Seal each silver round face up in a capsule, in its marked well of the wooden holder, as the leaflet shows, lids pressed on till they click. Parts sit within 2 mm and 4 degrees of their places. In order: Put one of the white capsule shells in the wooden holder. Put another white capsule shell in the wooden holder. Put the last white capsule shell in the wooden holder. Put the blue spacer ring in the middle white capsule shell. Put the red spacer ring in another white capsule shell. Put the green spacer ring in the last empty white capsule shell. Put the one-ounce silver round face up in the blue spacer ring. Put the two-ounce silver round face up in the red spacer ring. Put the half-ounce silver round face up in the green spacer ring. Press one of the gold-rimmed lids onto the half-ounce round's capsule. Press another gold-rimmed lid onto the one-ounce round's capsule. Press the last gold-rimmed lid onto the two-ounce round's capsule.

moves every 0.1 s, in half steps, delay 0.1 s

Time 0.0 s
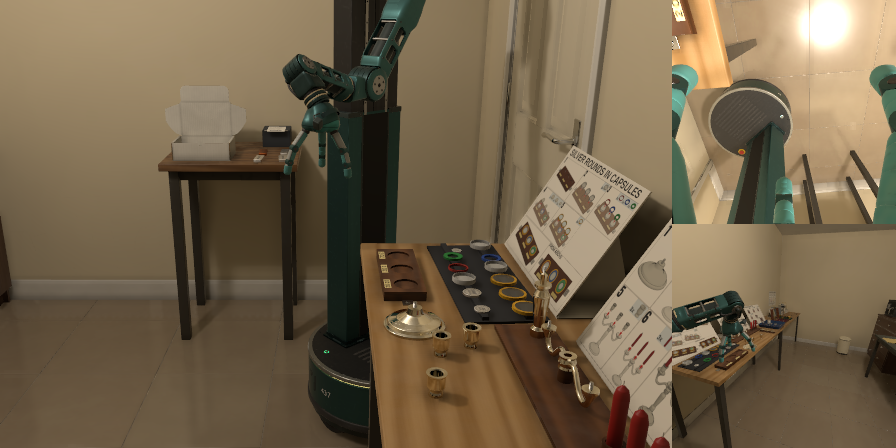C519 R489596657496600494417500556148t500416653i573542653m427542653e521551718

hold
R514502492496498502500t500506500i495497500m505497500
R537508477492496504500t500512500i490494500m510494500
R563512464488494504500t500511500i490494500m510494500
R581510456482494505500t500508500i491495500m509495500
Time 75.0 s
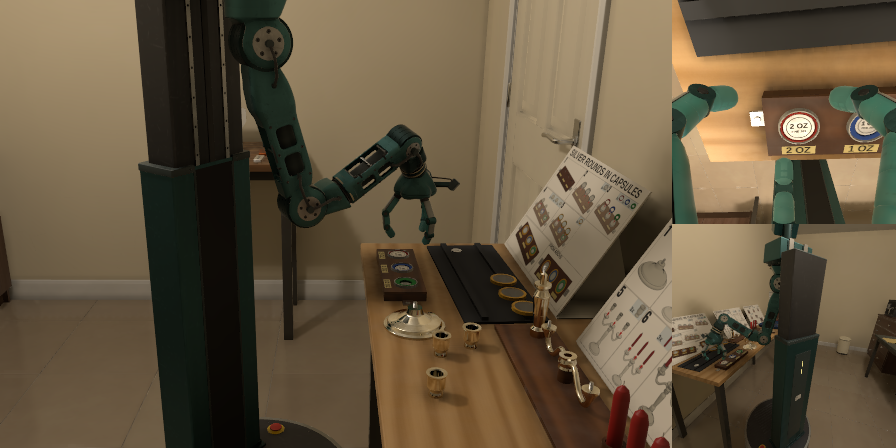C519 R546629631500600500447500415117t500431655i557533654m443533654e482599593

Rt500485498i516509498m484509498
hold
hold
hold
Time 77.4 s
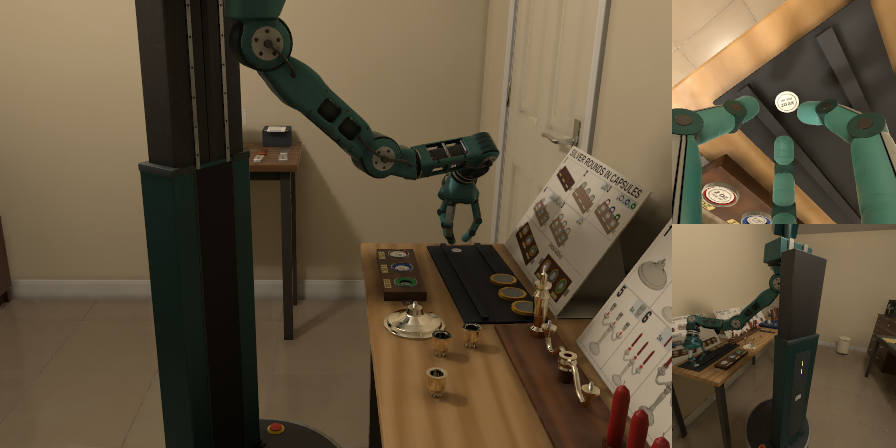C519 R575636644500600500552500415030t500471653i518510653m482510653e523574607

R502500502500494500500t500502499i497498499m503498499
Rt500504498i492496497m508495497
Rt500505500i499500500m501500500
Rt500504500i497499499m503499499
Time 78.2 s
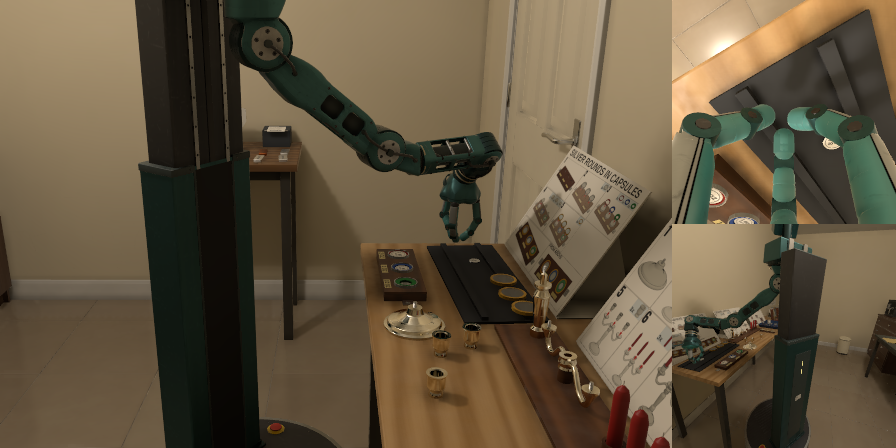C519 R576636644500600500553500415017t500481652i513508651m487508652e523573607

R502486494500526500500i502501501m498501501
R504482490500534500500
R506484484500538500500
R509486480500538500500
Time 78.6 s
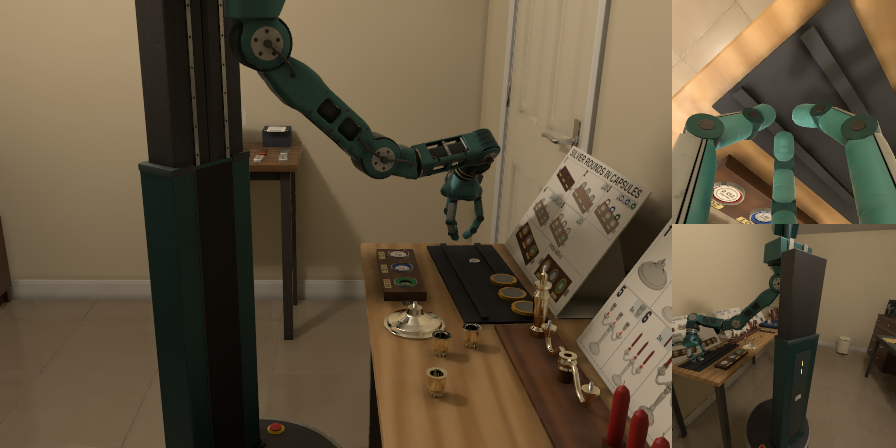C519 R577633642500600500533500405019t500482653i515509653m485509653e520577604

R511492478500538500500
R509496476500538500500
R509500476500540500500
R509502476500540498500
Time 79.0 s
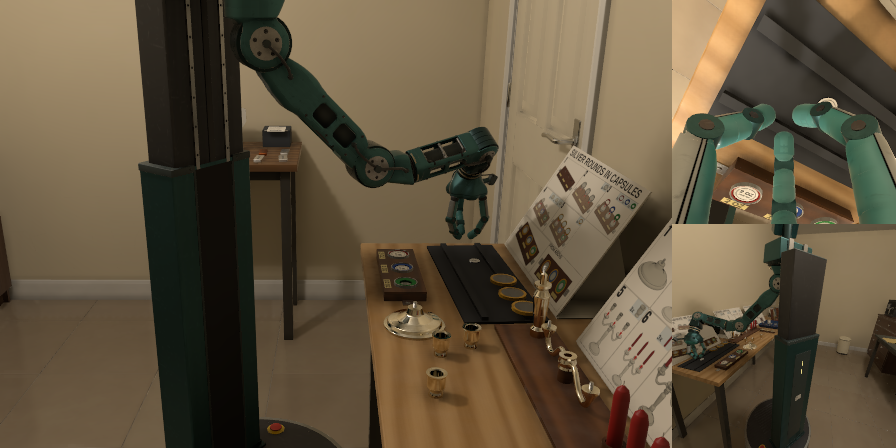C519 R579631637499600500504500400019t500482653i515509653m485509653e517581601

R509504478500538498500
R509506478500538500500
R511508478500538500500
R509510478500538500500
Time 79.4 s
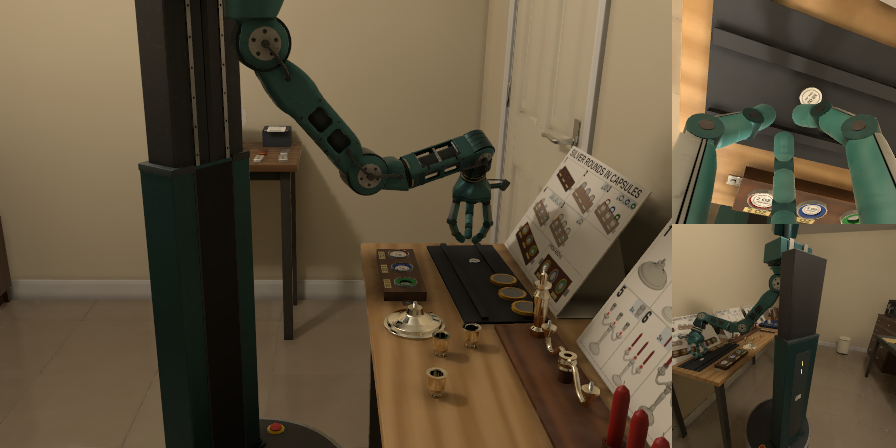C519 R581633632500600500476500403019t500482653i515509653m485509653e514584598

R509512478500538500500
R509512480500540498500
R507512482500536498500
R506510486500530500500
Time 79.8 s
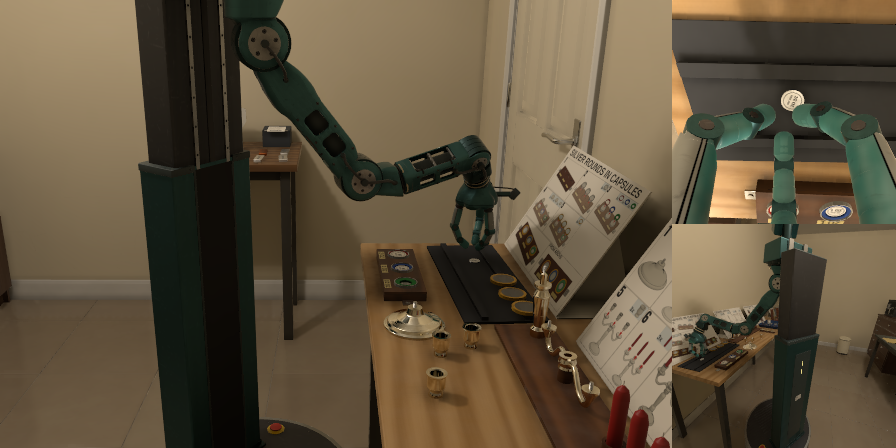C519 R583635628500600500450500413019t500482653i515509653m485509653e510586597

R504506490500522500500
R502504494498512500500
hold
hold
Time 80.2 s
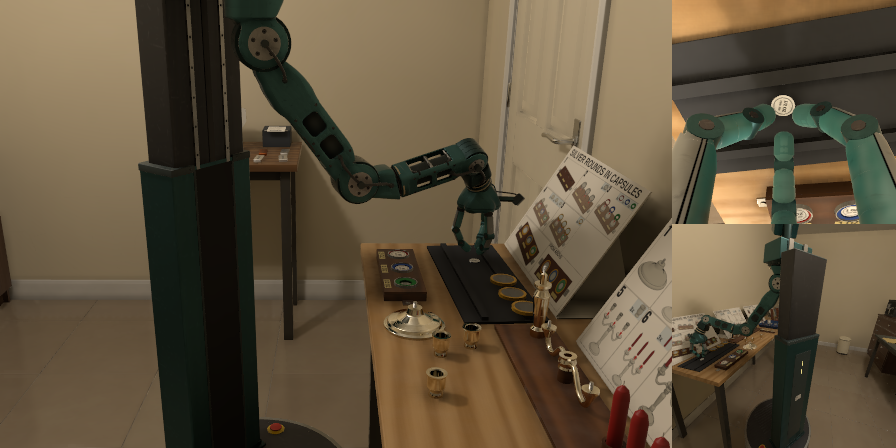C519 R583636626500600500441500419019t500482653i515509653m485509653e510587597

hold
R502514502t500497500i502501500m498501500
R502528502
R502528502i502501500m498501500
R500520500
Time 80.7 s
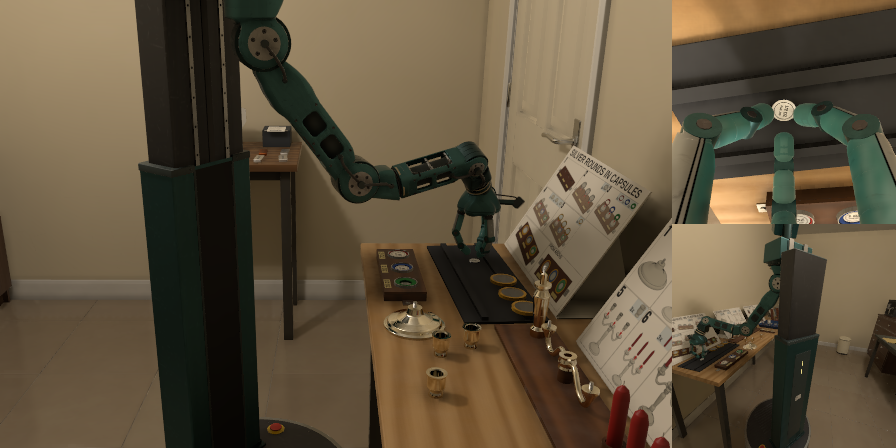C519 R584640627500600500441500419023t500480653i517510653m483510653e510587597

R500514500
R500512500
hold
hold
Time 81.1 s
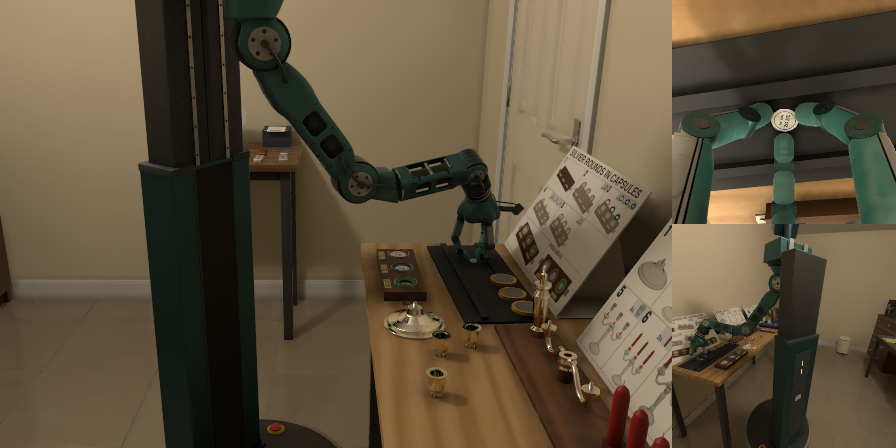C519 R584642627500600500441500419024t500480653i517510652m483510652e510587597

hold
hold
Rt500505500i496498500m504498500
hold
R500504498500500500500t500506500i495497500m505497500
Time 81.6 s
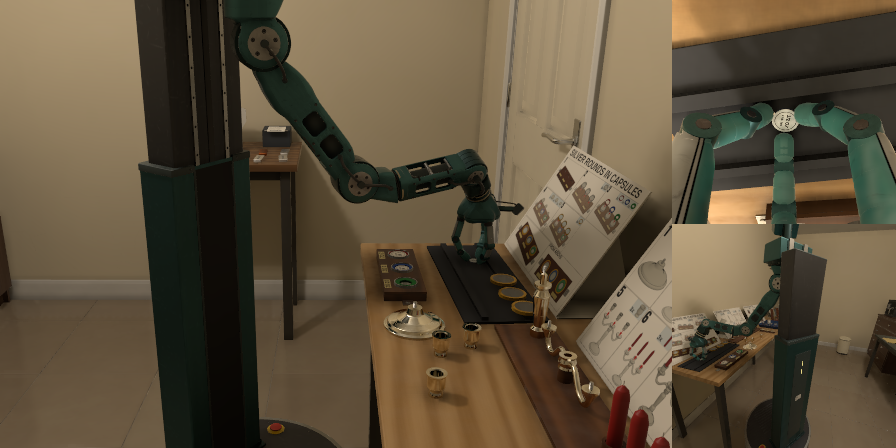C519 R584642627500600500441500419019t500482653i515509653m485509653e510587597

Rt500506500i495497500m505497500
Rt500504498i496498498m504497498
R498504498t500507497i491495495m510494495
R498496498t500507497i490494495m511494495
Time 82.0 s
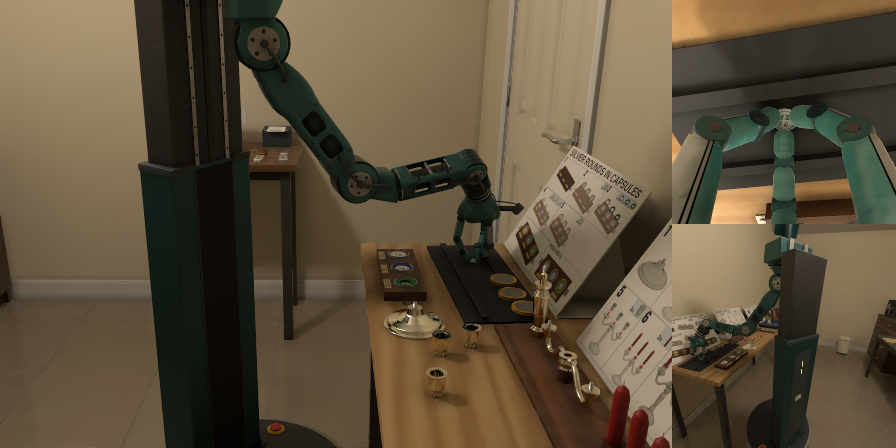C519 R584642627500600500441500419010t500489651i512507652m488507652e510587597

R500480500
R494464494
R481458483
R461464465
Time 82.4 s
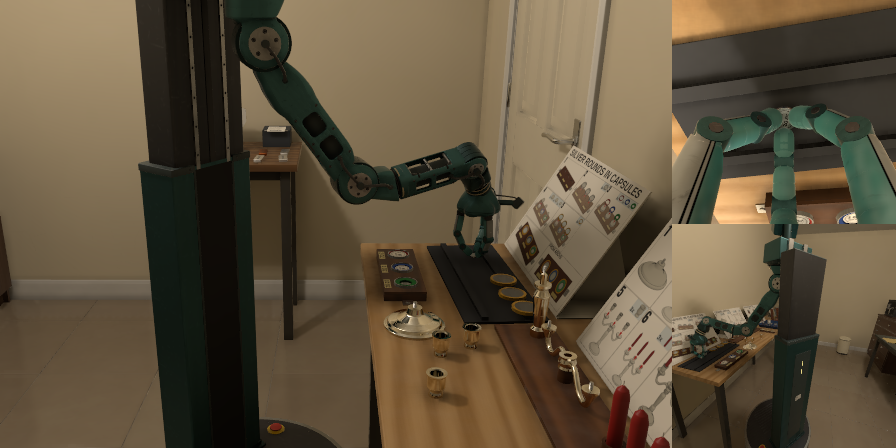C519 R582636625500600500441500419009t500489652i512507653m488507653e508588596

R442470448
R432480438
R428488434
R426492432
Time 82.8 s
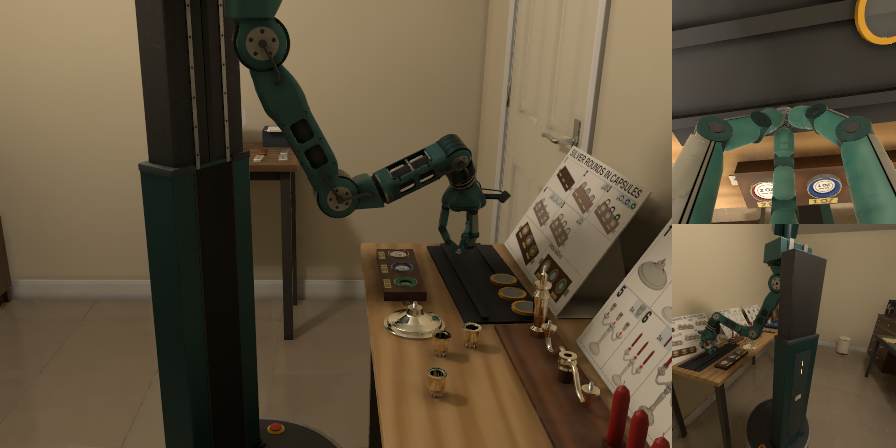C519 R569631613501600500441501419009t500489652i512507653m488507653e496595590

R426496432
R426500432
R426504432
R426504432
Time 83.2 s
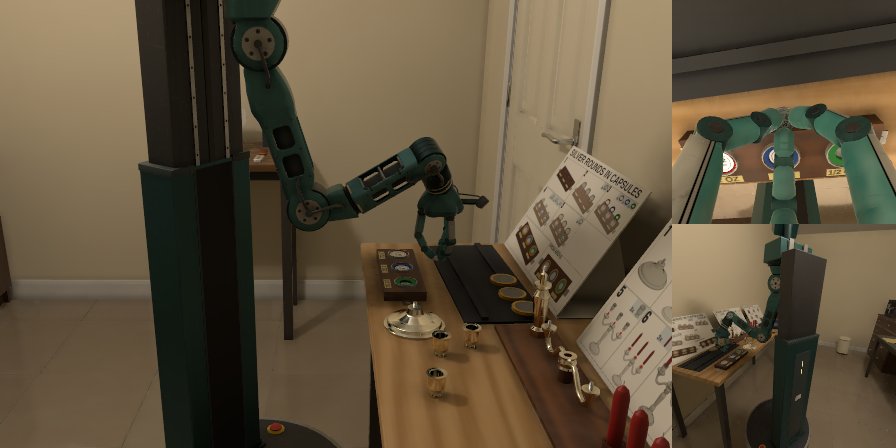C519 R553631598501600500441501419009t500489652i512507653m488507653e482600585

R428506434
R434506440
R449506453
R467504469
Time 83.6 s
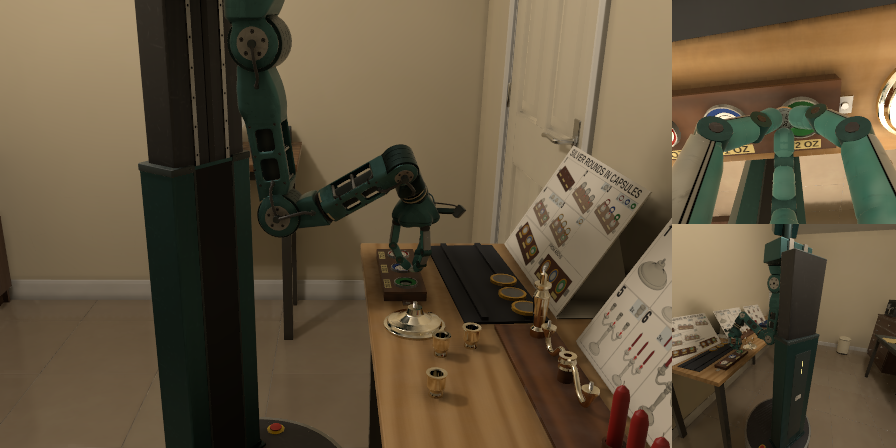C519 R539632586501600501441501419009t500489652i512507653m488507653e470602584

R486502486
hold
hold
R500512498
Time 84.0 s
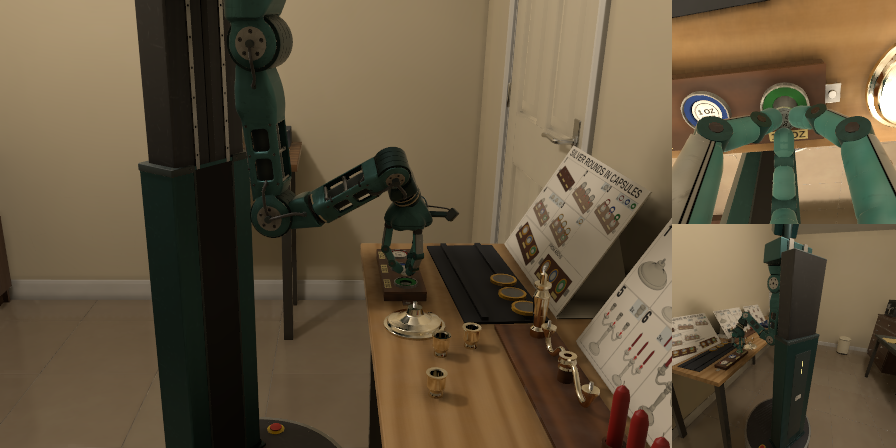C519 R538632584500600500441500419009t500489652i512507653m488507653e469602584

R498524498
R498524498
R500514498
R500508500
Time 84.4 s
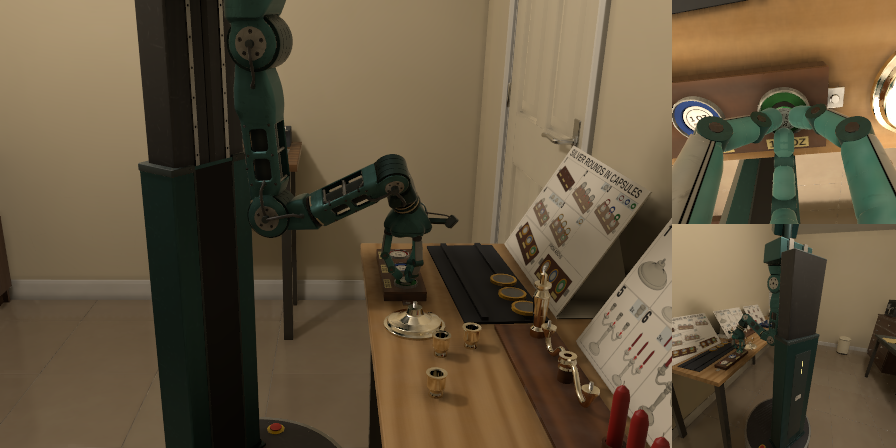C519 R537636584500600500441500419009t500489652i512507653m488507653e467602584

hold
R500500500
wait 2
Rt500503498i493496496m507496496
Rt500499499i498499498m502499498
Rt500496500i501500499m499500499
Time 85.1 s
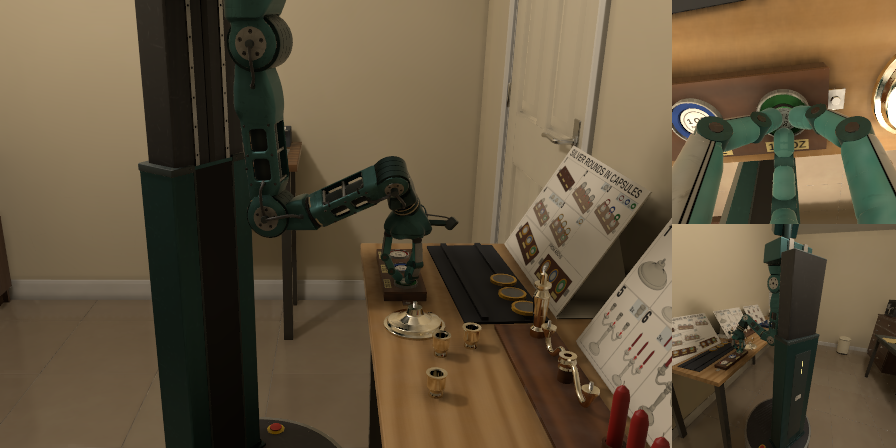C519 R537637584500600500441500419009t500489652i512507653m488507653e467602584

Rt500496501i501501500
hold
R500498500
R500488500
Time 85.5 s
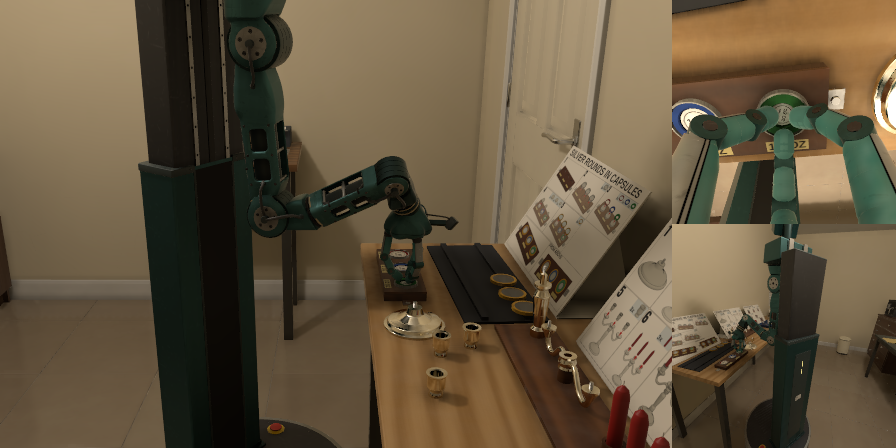C519 R537637584500600500441500419013t500485652i513507652m487507652e467602584

R500480500
R500484500
hold
hold
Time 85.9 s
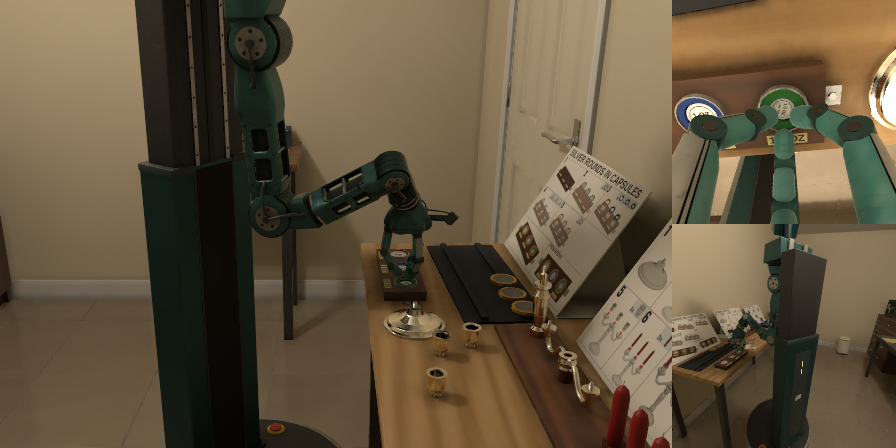C519 R537634584500600500441500419013t500485652i513507652m487507652e468602584

hold
R522492489t500494500i505503500m495503500
R545486479t500489500i510506500m490506500
R567486468t500485500i514508500m486508500
R581492464t500485500i514508500m485508500
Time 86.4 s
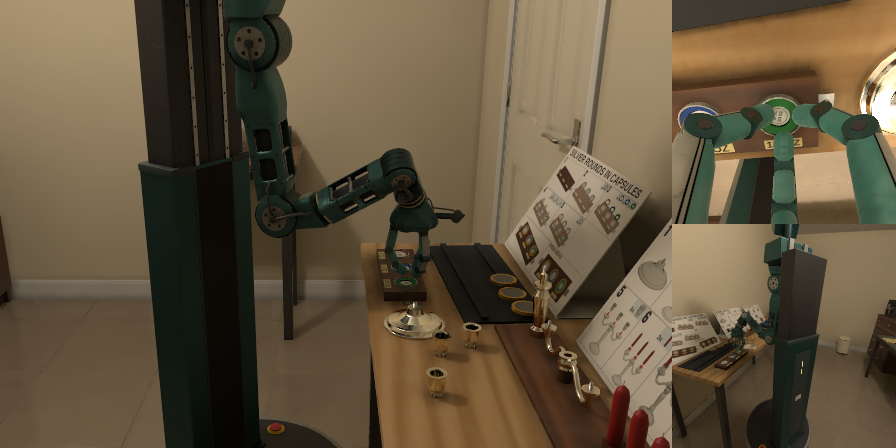C519 R543632581500600500441500419028t500477652i519511652m481511652e477601581

R589496459
R589500457
R589502457t500498500
R589506459
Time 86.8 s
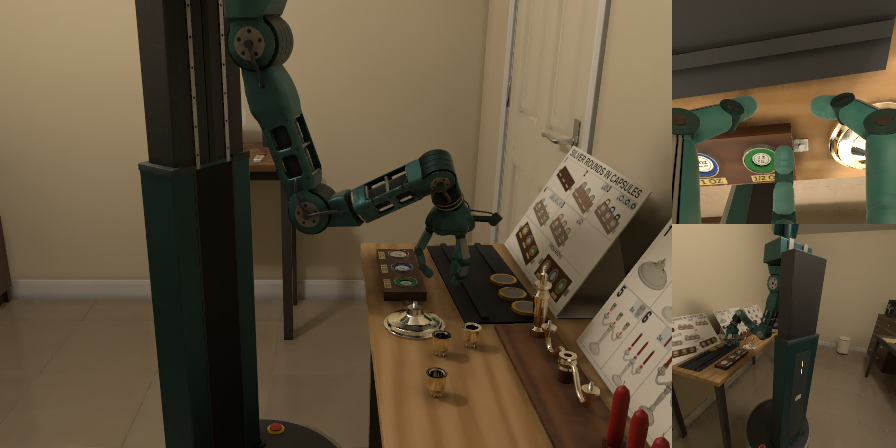C519 R562631572499600500441500419055t500464652i531518652m469518652e495595575

R589508459
R589510457
R589512457
R585514460
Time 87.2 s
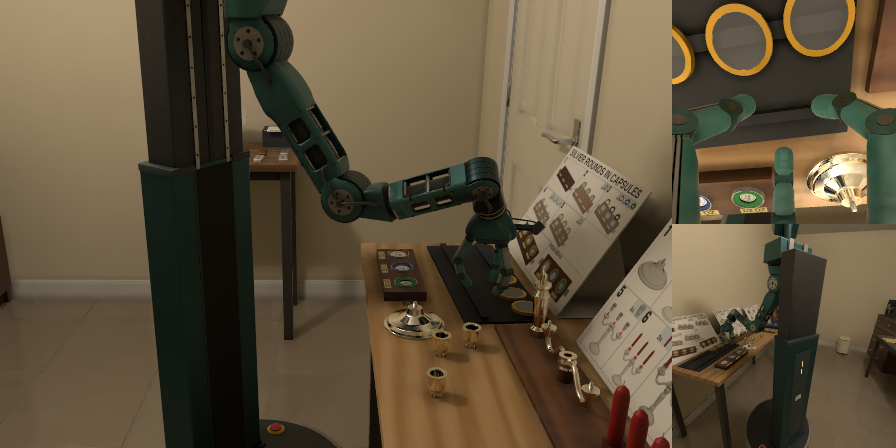C519 R581633563499600500441500419056t500464653i531518652m468518652e512585569

R571512468
R553510474
R528506487
R510502496
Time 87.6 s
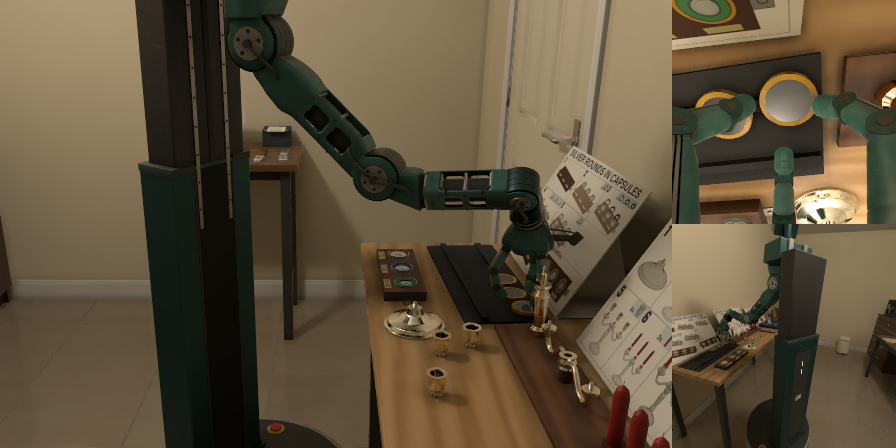C519 R595636557499600500441500419056t500464652i531518652m468518652e523574564

R500500500
hold
R498502500
R500514500
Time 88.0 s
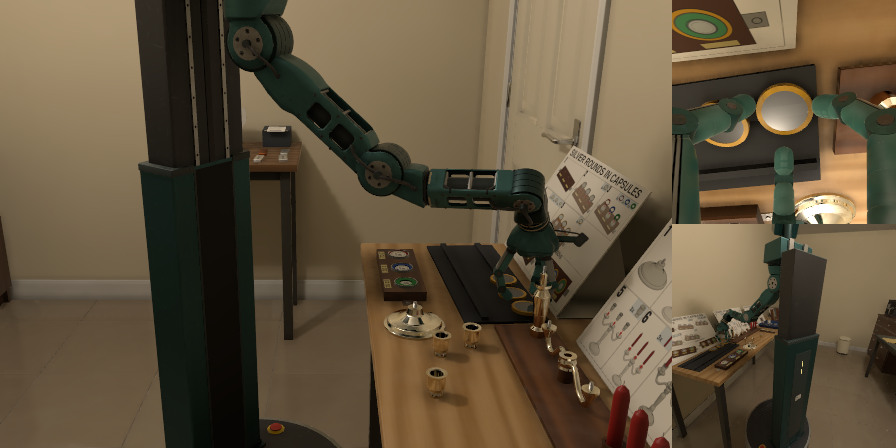C519 R595636557500600500441500419056t500464652i531518652m468518652e523574564

R502522500
R502516500
R500506500
hold
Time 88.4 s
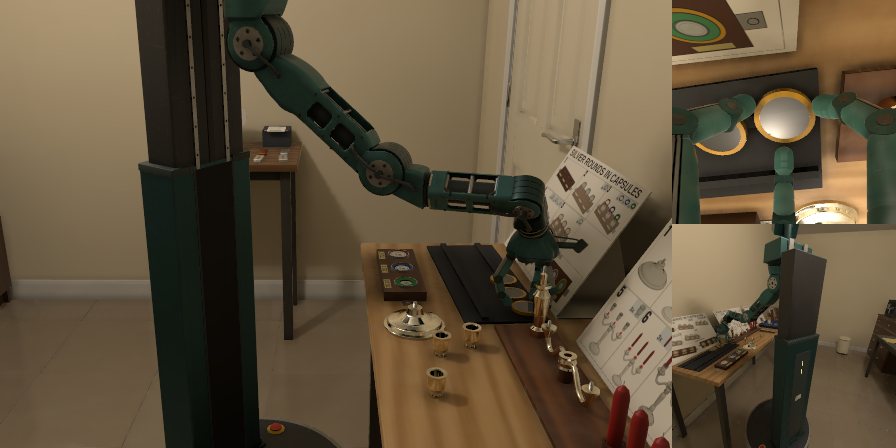C519 R596639557500600500441500419056t500464653i531518652m468518652e523573564

hold
Rt500503500i498499500m502499500
Rt500508500i493496500m506496500
Rt500512500i490494500m510494500
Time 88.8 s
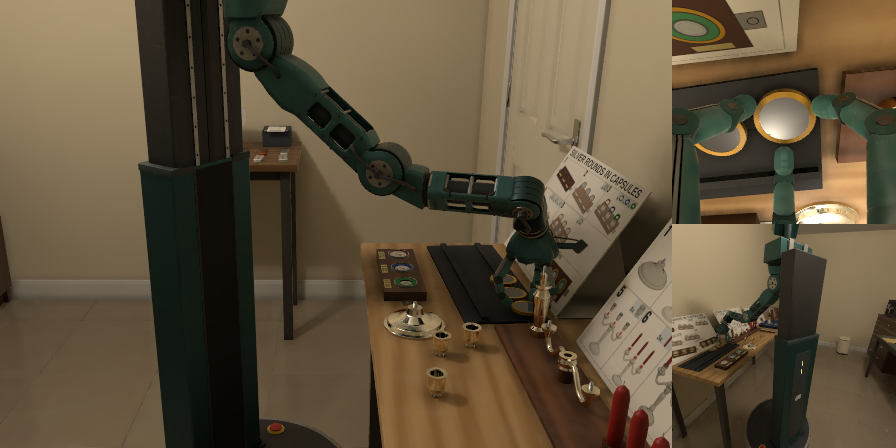C519 R595639557500600500441500419050t500467653i529517652m471517652e523573564

Rt500505500i495497500
Rt500505500i495497500m504498500
R500502500t500502499i497498499
Rt500505498i492495497m507496497
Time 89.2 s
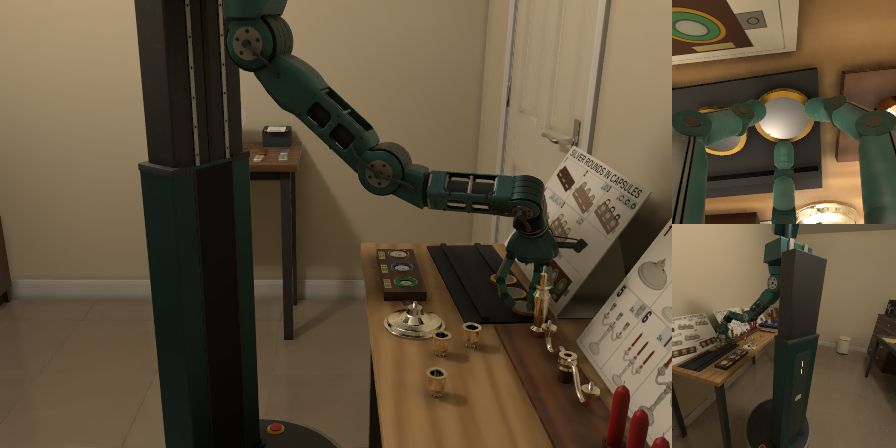C519 R595639557500600500441500419040t500474653i525515653m474515653e523573564

Rt500509497i488493495m511494495
Rt500509497i487493495m512493495
R500494500
R498486500
R484474506
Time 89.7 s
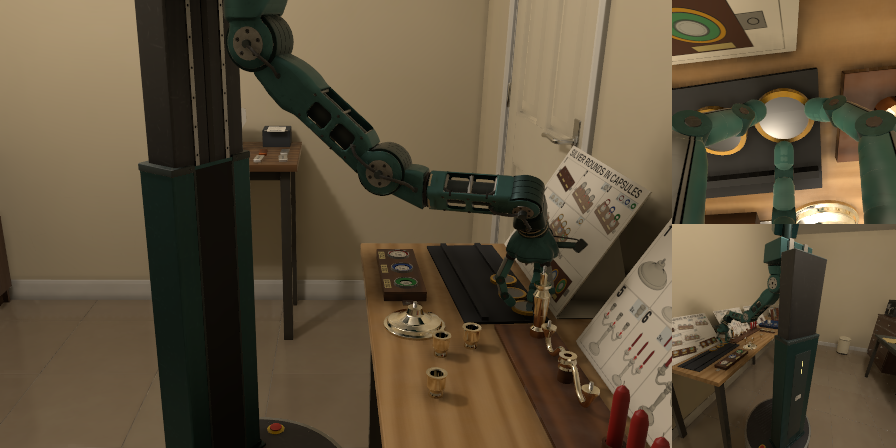C519 R595638557500600500441500419040t500474653i525515653m474515653e523574564

R462470517
R437472530
R419478540
R409486545
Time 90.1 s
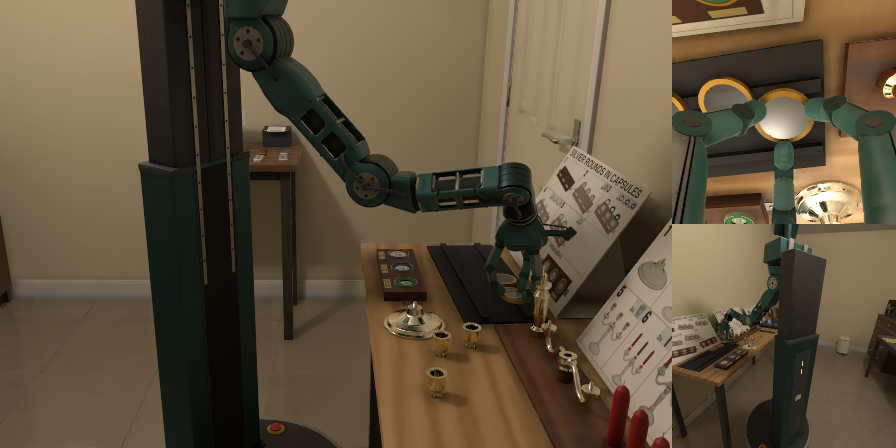C519 R586632561501600500441500419040t500474653i525514653m474515653e511585569

R409492545
R409498543
R409500543
R409502545
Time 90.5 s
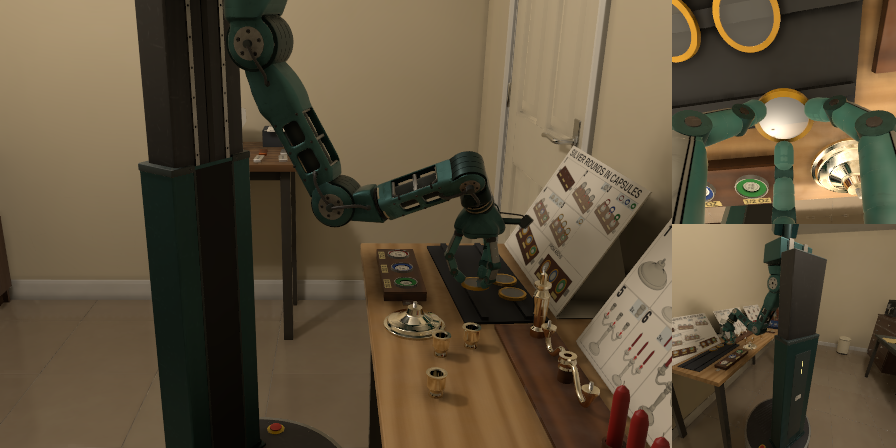C519 R567631570501600500441500419040t500474653i525514653m474515653e494595575

R409504545
R407506545
R411506543
R427506534
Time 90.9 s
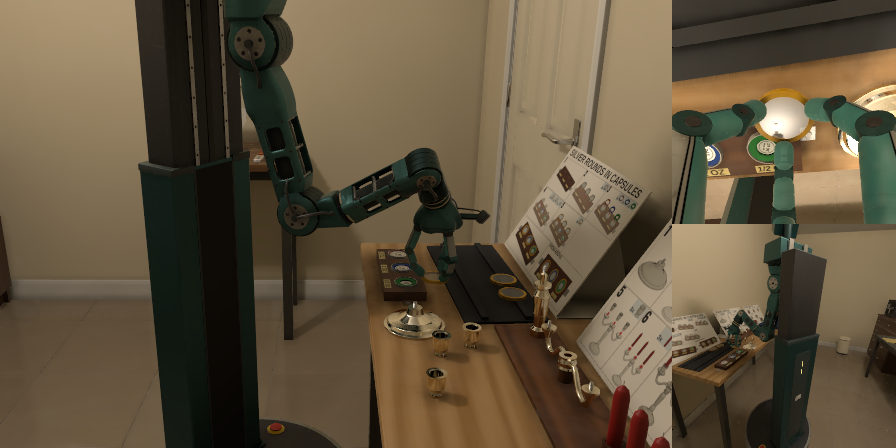C519 R547631580501600500441500419040t500474653i525514653m474515653e476601582

R447504526
R472502513
R490502504
hold
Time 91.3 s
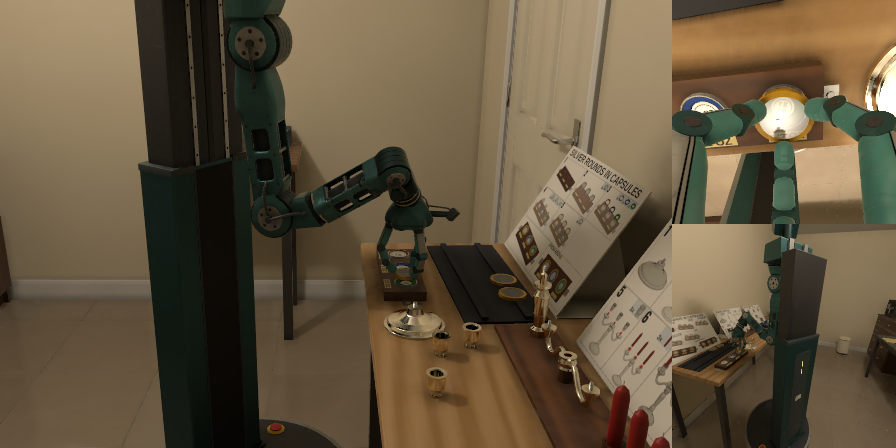C519 R537632584500600500441500419040t500474653i525514653m474515653e468602584

hold
R500510500
R500520500
R500522500
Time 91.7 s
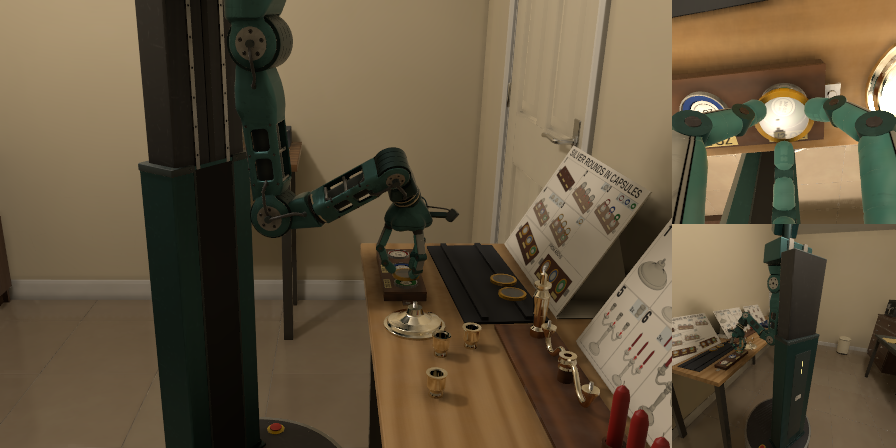C519 R537634584500600500441500419040t500474653i525514653m474515653e468602584

R500518500
R500520500
R500522500
R500522500
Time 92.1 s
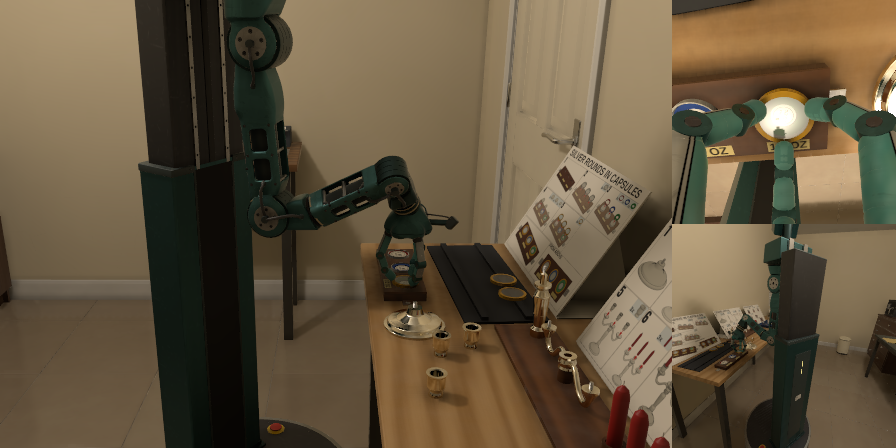C519 R537637584501600500441500419040t500474653i525515653m474515653e467602584

R500520500
R500510500
R498502500
R498500500
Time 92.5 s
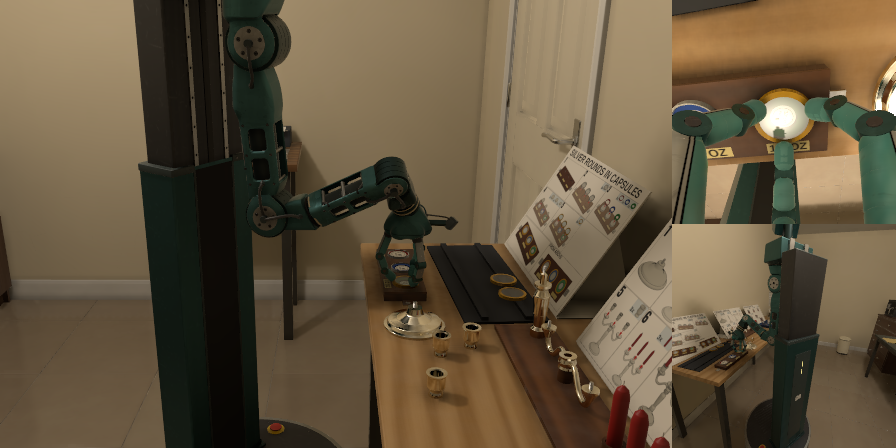C519 R538637584500600500441500419040t500474653i525515653m474515652e467602584

hold
hold
Rt500507497i489494495m510494496
Rt500500499i496498498m504498498
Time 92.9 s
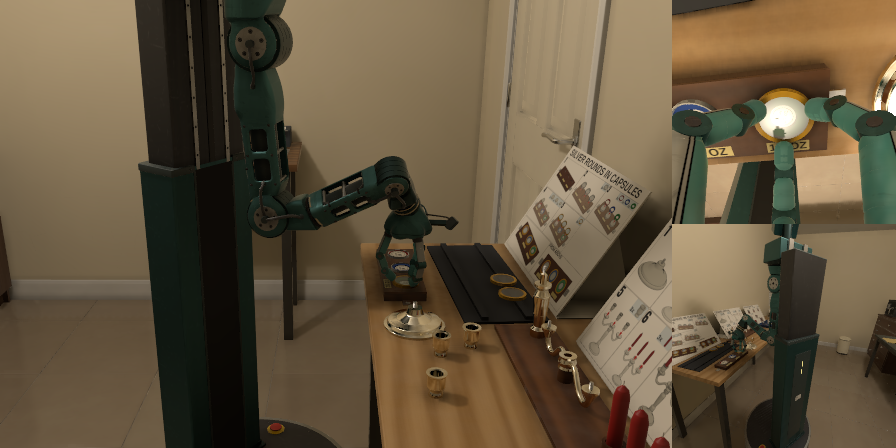C519 R537637584500600500441500419040t500474652i525515653m474515652e467602584

Rt500493499i503502499m497502499
Rt500490500i506504500m494503500
Ri507504501m493504501
Ri504503501m496502501
Ri501501500
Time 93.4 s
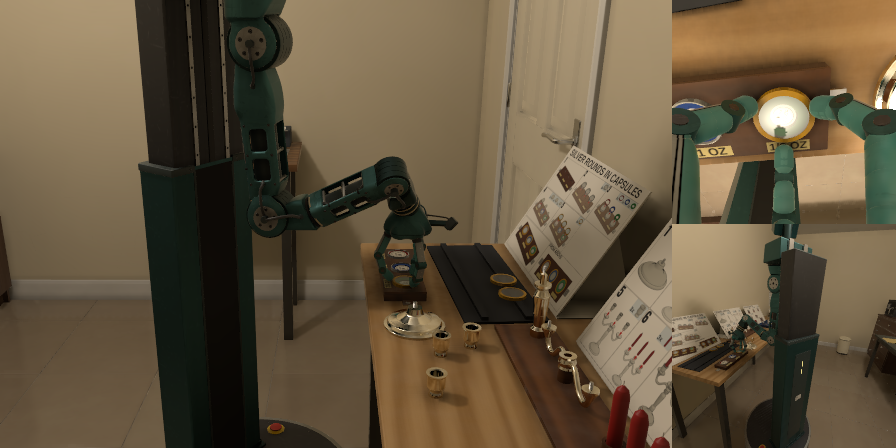C519 R537637584500600500441500419055t500464652i531518653m469518652e467602584

hold
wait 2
R500496500
R502492500
R502484500
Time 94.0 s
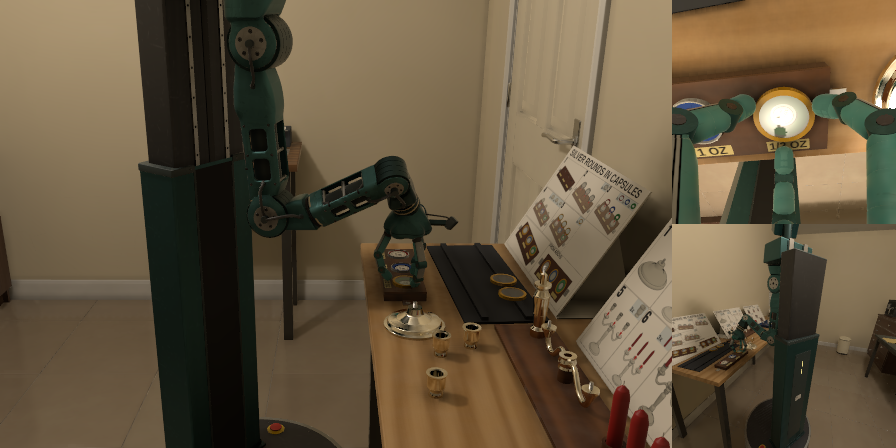C519 R537636584500600500441500419056t500464652i531518653m468518653e467602584

R500476500
R512474498
R536480493500498500500
R564488488
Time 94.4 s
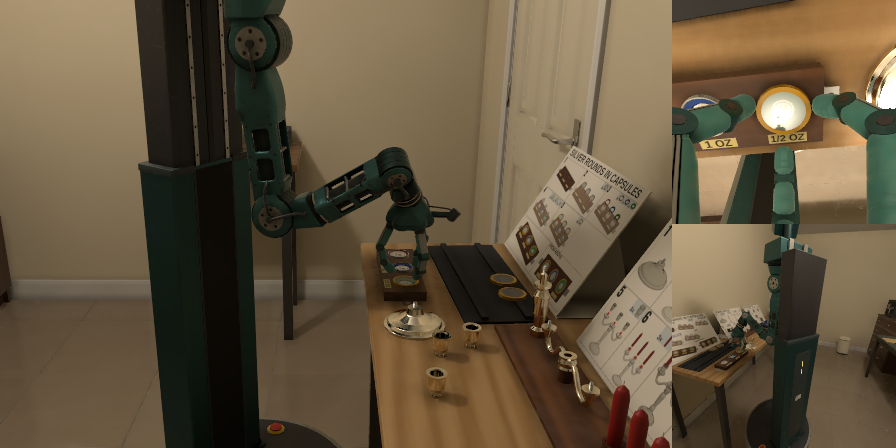C519 R541631583500600500442500419056t500464652i531518653m468518653e472601583

R588496483500496500500
R599500481
R603504481500496500500
R601506481
